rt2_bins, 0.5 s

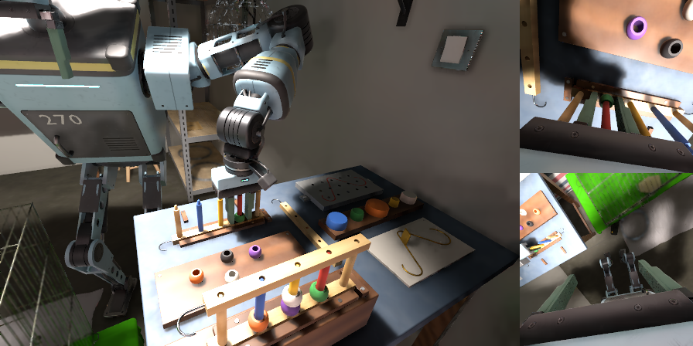R 362 47 1080, 0 0 -100, 0 -100 0, 110. L 413 398 787, 0 0 -100, 27 -96 0, 32. Base. Camera 867 341 1153, -85 19 -48, 18 98 5

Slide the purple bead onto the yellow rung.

0 128 128 128 128 128 128 0 133 129 137 128 128 128 177 128 128 128
